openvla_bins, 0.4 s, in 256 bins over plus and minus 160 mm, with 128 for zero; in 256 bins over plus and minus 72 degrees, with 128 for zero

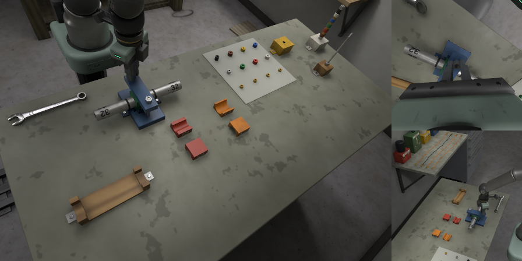R -186 -166 702, -16 53 83, 38 -75 55, 16. Camera 631, 17 -53 -83

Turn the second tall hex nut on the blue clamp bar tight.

128 128 128 140 91 69 64
